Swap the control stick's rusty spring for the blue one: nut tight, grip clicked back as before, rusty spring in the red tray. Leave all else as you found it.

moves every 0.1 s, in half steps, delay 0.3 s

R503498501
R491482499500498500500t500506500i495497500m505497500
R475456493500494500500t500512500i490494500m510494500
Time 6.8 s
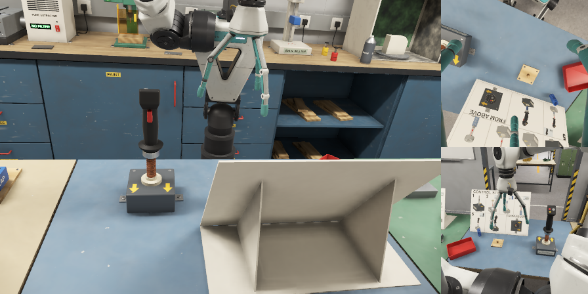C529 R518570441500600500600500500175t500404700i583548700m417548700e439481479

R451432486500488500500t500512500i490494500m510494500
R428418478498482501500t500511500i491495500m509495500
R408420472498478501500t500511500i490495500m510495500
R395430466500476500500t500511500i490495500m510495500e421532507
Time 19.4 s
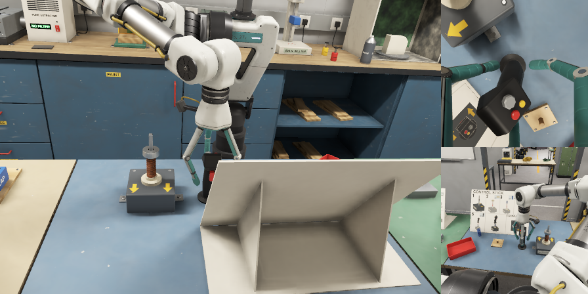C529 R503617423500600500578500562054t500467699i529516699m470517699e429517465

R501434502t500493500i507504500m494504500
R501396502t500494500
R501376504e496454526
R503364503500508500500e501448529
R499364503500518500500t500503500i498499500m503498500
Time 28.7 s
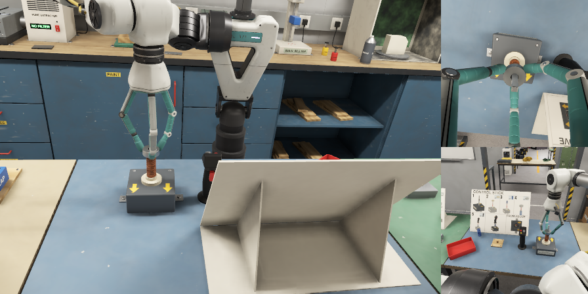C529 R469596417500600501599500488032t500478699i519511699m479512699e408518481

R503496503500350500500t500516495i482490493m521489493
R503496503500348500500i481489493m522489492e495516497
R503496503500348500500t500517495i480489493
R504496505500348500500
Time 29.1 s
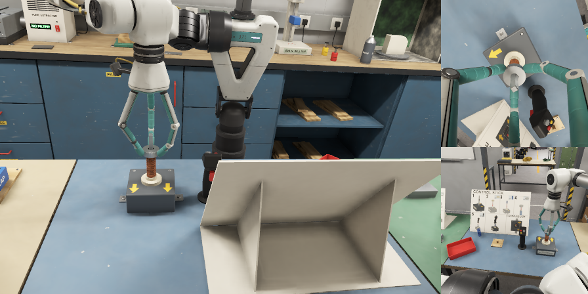C529 R469596417500600500572500570032t500478699i519511699m479511699e407521481

R504496505500348500500e497516497
R504496505500348500500
R504496505500348500500
R504496505500350500500e494516500
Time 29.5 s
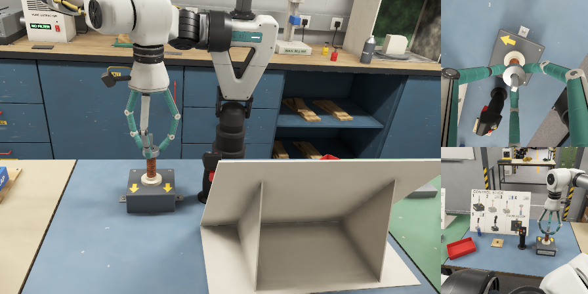C529 R469596416500600500501500600032t500478699i519511699m480511699e406523480

R502496506500350500500
R502496506500348500500
R502496506500348500500e496514499
R501496504500348500500
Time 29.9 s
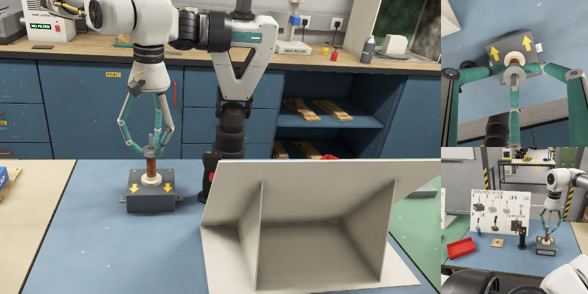C529 R469596416500600500416500554032t500478699i519511699m480512699e406525480

R501496504500350500500
R501496504500350500500e496514499
R501496504500348500500t500516495i478490492
R501496504500348500500t500513496i482492494m518490494e496508501
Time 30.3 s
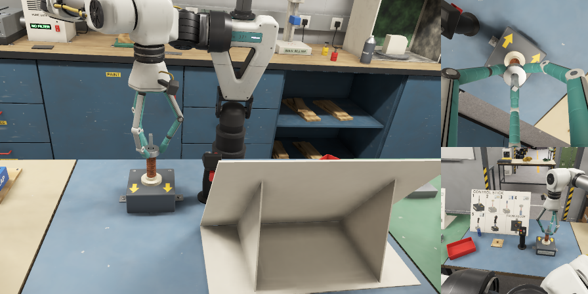C529 R469596416500600500405500468032t500479699i520511699m480512699e406527479

R501496504500348500500t500511497i485493495m515492495
R501496502500350500500t500503499i495497499m505497499
R501496502500366500500t500499500i501499500m500501500
R501496502500448500500t500498500i502500500m499501500e498504501
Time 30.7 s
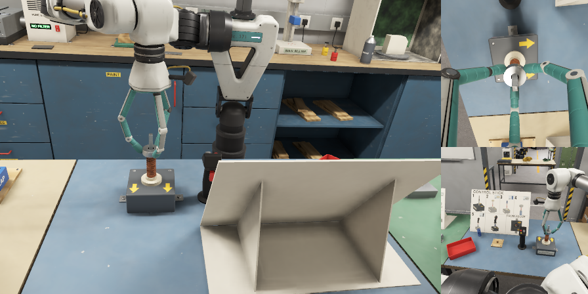C529 R469596417500600500466500406032t500479699i519512699m480512699e406529479

R501498502500544500500t500498500i502500500m499501500
R503498501500614500500t500498500i502500500m499501500
R503498503500642500500t500495500i503502500m496502500e501494502
R503498503500650500500i503503500m497502500
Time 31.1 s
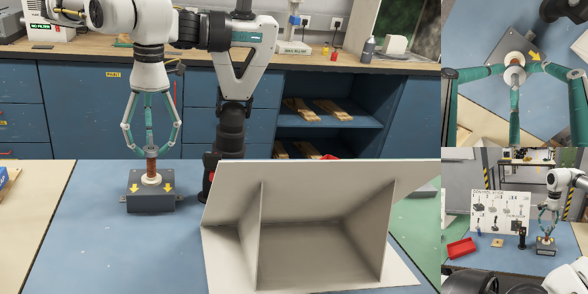C529 R469596417500600500528500404036t500477699i521512699m478513700e405531479

R503496503500652500500e501488504
R503496503500652500500i501501500
R501498502500650500500
R501498502500650500500e499490504
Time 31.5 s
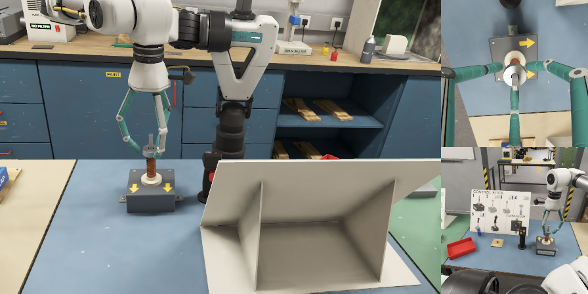C529 R469596417500600500446500416045t500471699i525514700m475515700e405529479

R501498502500650500500
R503496503500652500500
R503498503501652502500e499490504
R503496501500652500500
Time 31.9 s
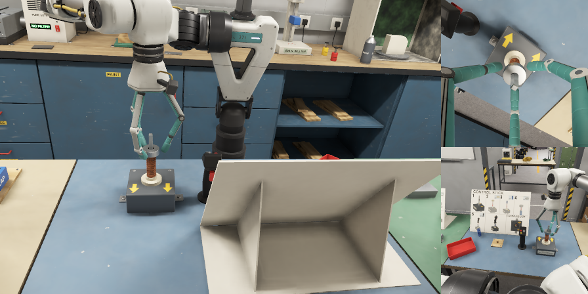C529 R469596417501600500401501490045t500471699i525515700m475515700e406528480

R503496501500650500500
R503496503500650500500e501488504
R501498504500650500500
R501498504501652502500
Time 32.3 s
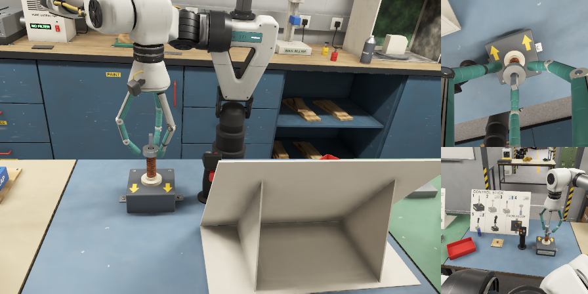C529 R469596417500600500430500571045t500471699i525515700m475515700e406525480

R503498503501652502500e503486503
R503498501500652500500
R503496501500650500500
R501496504500650500500e501490504
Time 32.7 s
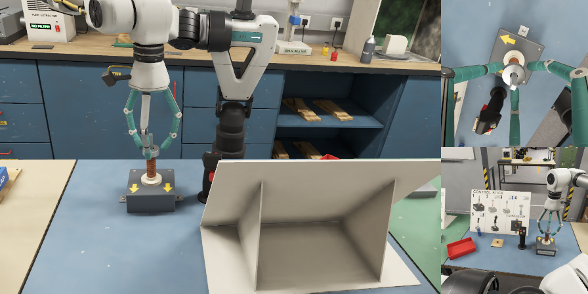C529 R469596417500600500512500599045t500471699i525515700m475515700e406523481

R501496502500650500500
R503498501500652500500e505484503
R503498501500652500500t500502501i497498500m502498500
R503498503500652500500t500507501i496497500m504497500
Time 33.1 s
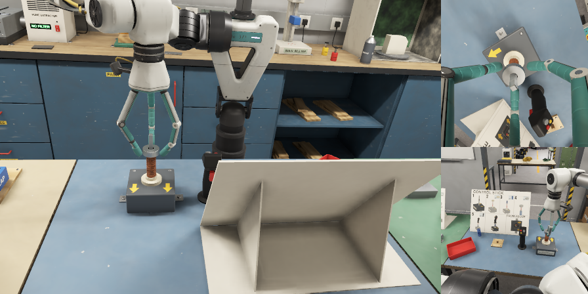C529 R469596417500600500585500553045t500471699i525515700m475515700e407521481

R503498503500642500500t500505500i495497500m504497500e505486503
R503496501500600500500t500506500i495498500m505497500
R501496502500552500500t500501500i495498500m501500500
R501496502500518500500t500505498i495498498m505497498
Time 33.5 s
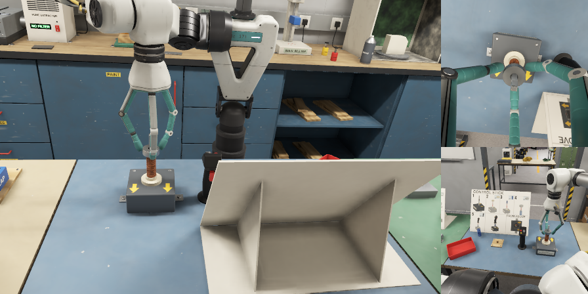C529 R469596417500600500597500477040t500474700i523513700m477513700e408518482

Rt500511496i488493495m513492495
Rt500513496i485492495m515490495
R503496503500492500500i484492495
R503496503500450500500t500511497i484493495
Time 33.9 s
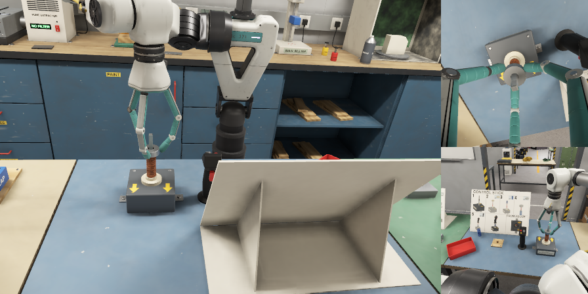C529 R469596417500600500578500437034t500477699i521511700m479513700e409516482

R503496503500402500500
R503496501500366500500i486492495m515492495e493518498
R503496501500354500500
R503496501500350500500t500512497i486490495m517493495
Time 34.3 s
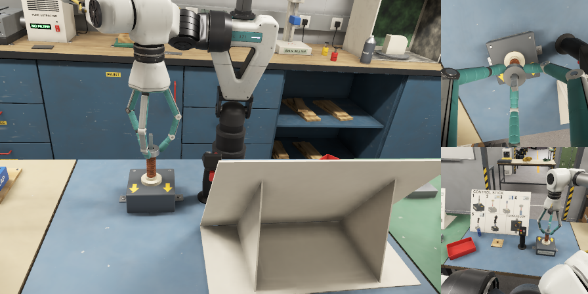C529 R469596417500600500586500449032t500478699i519512699m479511699e408516482

R503496503500348500500m518492495e493518498
R503496503500348500500t500514496i483489494m519491494
R503496503498348501500t500515495i482489493m520490493
R503496503498350501500t500516495i481489493m521490493
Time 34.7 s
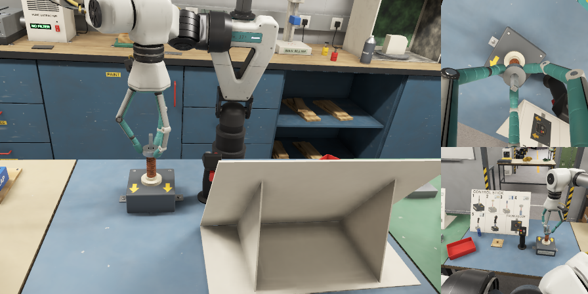C529 R469596417500600500598500521032t500478699i519511699m479511699e408519481

R503496503500350500500i480489492m522490492e495516497
R504496505500348500500
R504496505500348500500
R504496505500348500500e496512499
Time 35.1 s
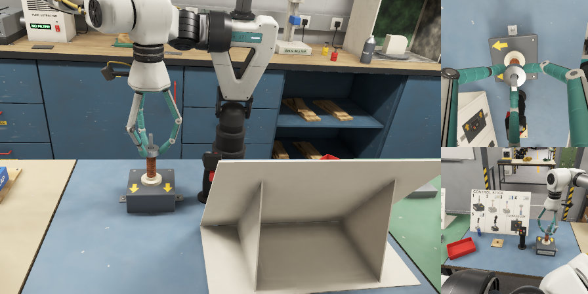C529 R469596416500600500534500594032t500478699i519511699m480511699e407522481

R504496505500348500500
R504496505500348500500
R502496506500348500500
R502496506500350500500e496514499
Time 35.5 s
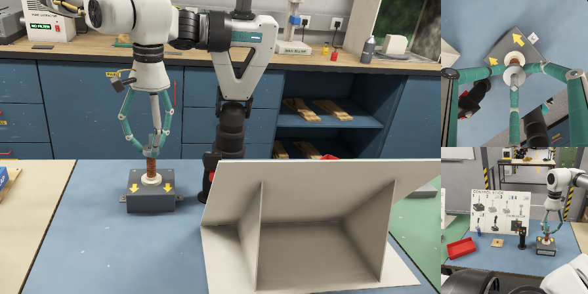C529 R469596416500600500448500585032t500478699i519511699m480511699e406524480

R501496504500350500500
R501496504500350500500
R501496504500348500500e496514499
R501496504500348500500
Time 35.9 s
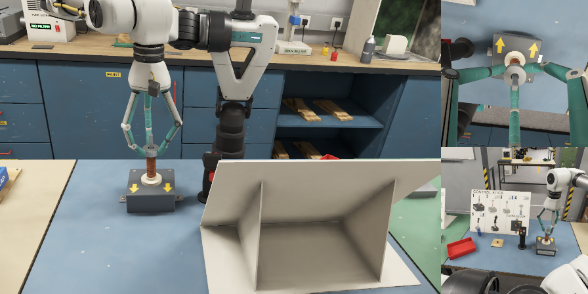C529 R469596416500600500401500512032t500478699i520511699m480512699e406527480

R501496504500348500500
R501496504500348500500e497512499
R501496504500348500500t500511497i484491495m516492495
R501496502500350500500t500504499i495497499m505497499
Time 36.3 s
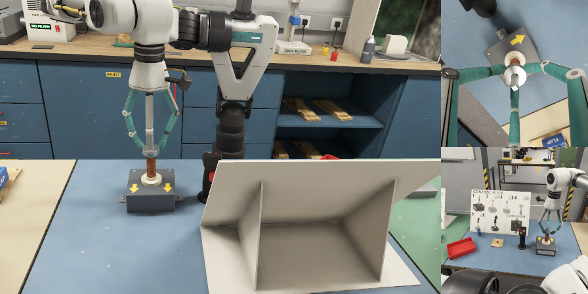C529 R469596417500600500421500439032t500479699i520511699m480512699e406528479

R501496502500366500500t500499500i501500500m499500500e499508498
R501496502500448500500t500499500i501500500m499501500
R503496501500544500500t500498500i502501500m499501500
R503498503500616500500t500498500m499502500
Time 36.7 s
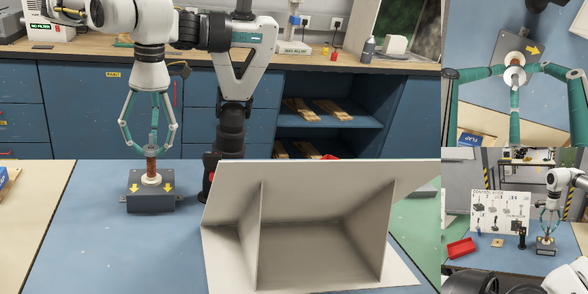C529 R469596417500600500510500400033t500478699i520512699m479512699e406530479

R503498503500642500500t500496500i503502500m497502500e499490504
R503498503500648500500
R503496501500650500500t500497500
R501498502500652500500i501501500m499500500
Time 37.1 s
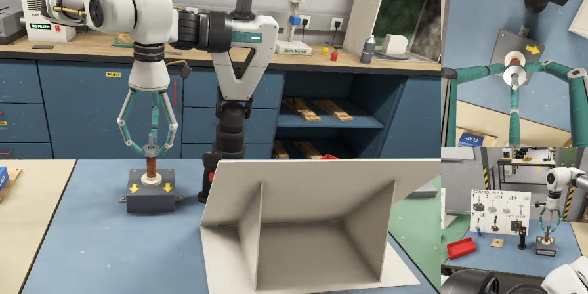C529 R469596417500600500487500401038t500475699i523513699m478513699e406530479

R501496502500652500500t500498500m499500500e499490504
R501496504500652500500
R503496503498650501500
R503498503501650502500
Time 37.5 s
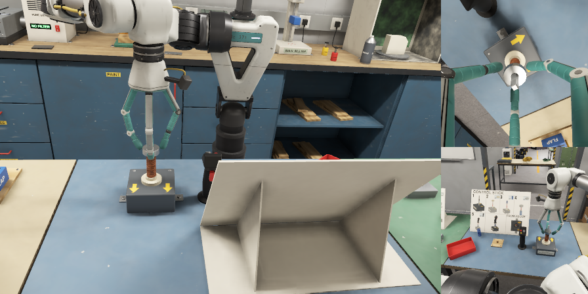C529 R469596417500600501415501448044t500472699i525514700m475515699e406528479

R501498502501650502500e501488504
R501498502500652500500
R503496503498652501500
R503498503500652500500e499492504
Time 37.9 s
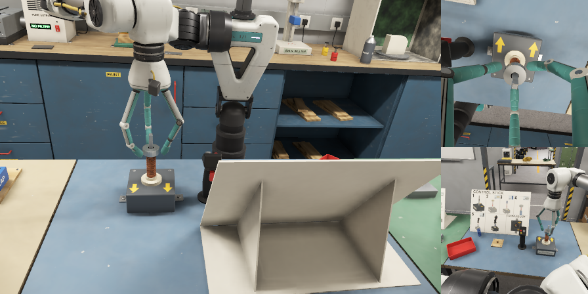C529 R469596417500600500406500533046t500470699i525514700m475515699e406527480

R503496501500650500500
R503498501500650500500
R503496501500650500500e500486506
R503498503500652500500
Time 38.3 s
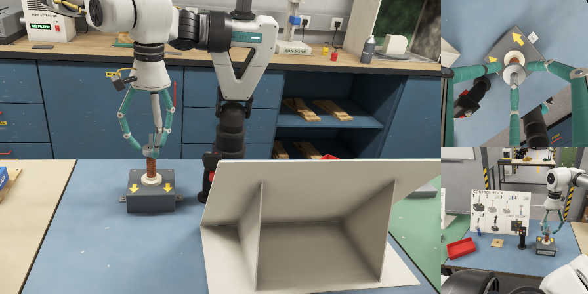C529 R469596417500600500468500595046t500470699i525514700m475515699e406524480

R503496503500652500500
R503498503500652500500e503486503
R501498502500650500500
R501498502500650500500
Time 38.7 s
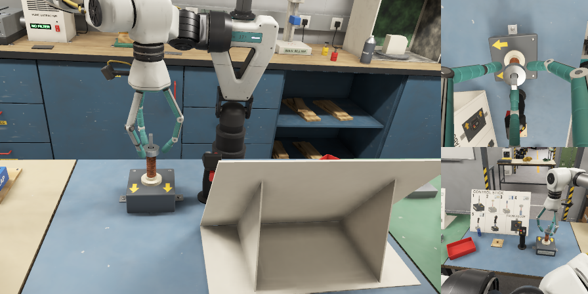C529 R469596417500600500554500584046t500470699i525514700m475515699e407522481

R501496502500650500500t500502500i497499500m502499500e505486503
R503496501500652500500t500507500i496498500m504497500
R503498503500644500500t500510500i496497500
R503496503500602500500t500504500i496497500m504497500
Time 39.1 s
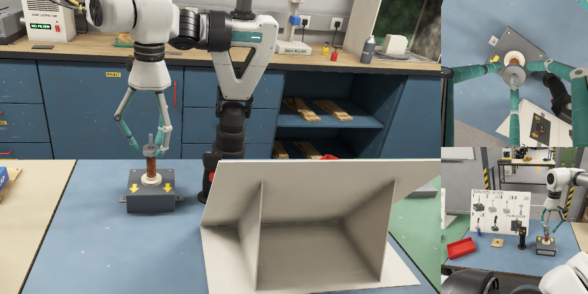C529 R469596417500600500599500511046t500470699i525514700m475515699e407519482

Rt500498500i496497500m504498500
Rt500501500i499500500m501500500
R503498501500504500500t500508498i492497497m508495497
R501498502t500515496i484492494m516491494
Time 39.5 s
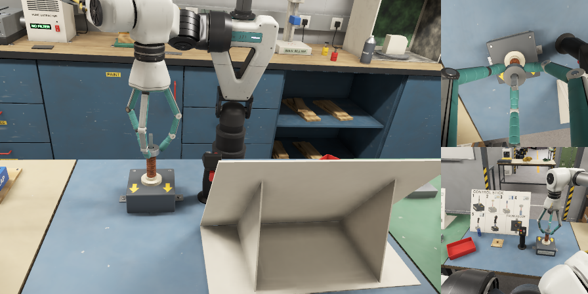C529 R469596417500600500580500440035t500477699i521511700m478512700e408516482

Rt500518495i478488492m522487492
R503496503500492500500
R503496503500450500500t500516495e498502501
R503496503500402500500
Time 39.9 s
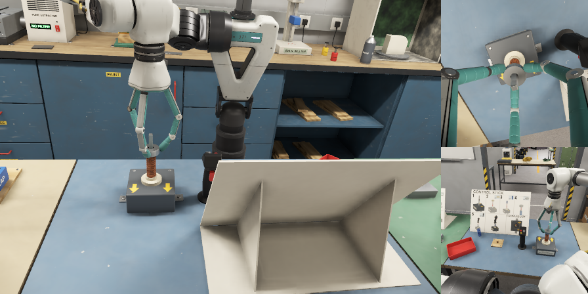C529 R469596417500600500578500437033t500478699i520511699m480512699e408516482

R503496501500366500500m521489492
R503496501500354500500
R503496501500350500500e493518498
R503496503500348500500
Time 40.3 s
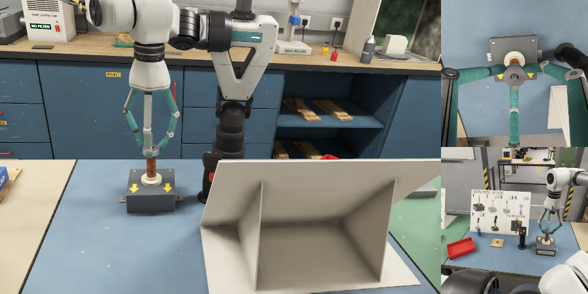C529 R469596417500600500594500467032t500478699i519511699m479511699e408516482

R503496503500348500500m522490492
R503496503500348500500
R503496503500350500500e493520498
R503496503500350500500
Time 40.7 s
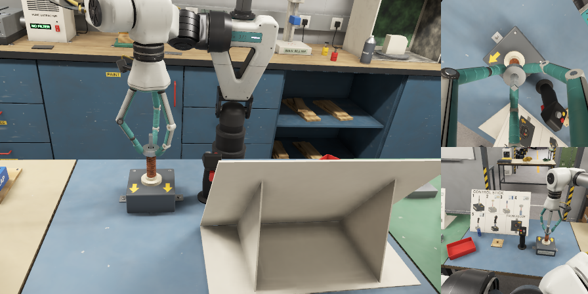C529 R469596417500600500585500553032t500478699i519511699m479511699e407519481

R504496505500348500500e496512499
R504496505500348500500m522491492
R504496505500348500500
R504496505500348500500e494516500
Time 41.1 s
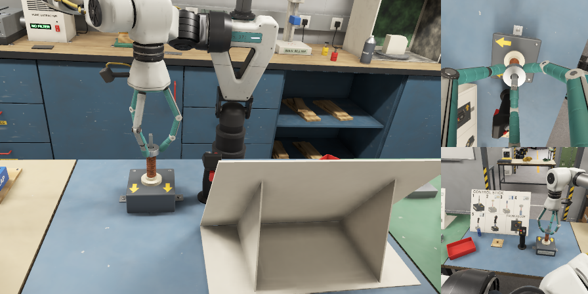C529 R469595416500600500513500599032t500478699i519510699m480511699e407523481

R504496505500348500500
R502496506500348500500
R502496506500348500500e494516500
R502496506500350500500
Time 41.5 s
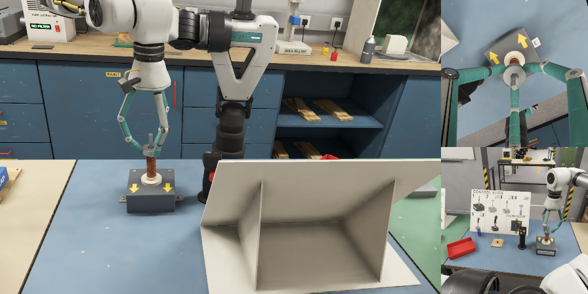C529 R469595416500600500430500571032t500478699i520510699m480512699e406525480

R502496506500350500500
R501496504500350500500e496514499
R501496504500348500500
R501496504500348500500e499508498
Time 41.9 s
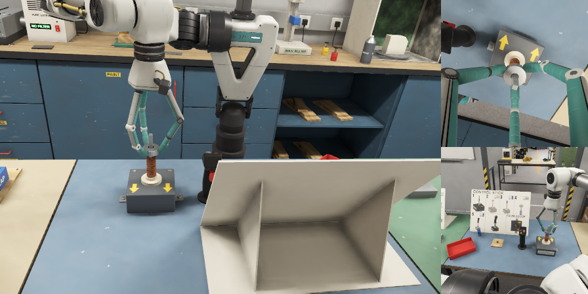C529 R469595416500600500400500490032t500478699i520510699m481512699e406527480

R501496504500348500500
R501496502500348500500t500511497i484492495m516492495
R501496502500348500500t500504499i494497499m506497499e497512499
R501496502500366500500t500499500i501500500m499500500
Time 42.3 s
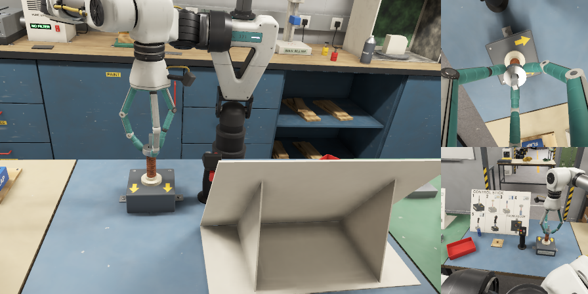C529 R469595417500600500446500416032t500479698i520511699m481513699e406529479

R501496502500448500500t500499500i501500500m499501500
R503498501501544502500t500498500i502501500m499502500
R503498501501616502500t500498500m499502500e501492502
R503498503501642502500t500496500i503502500m497502500
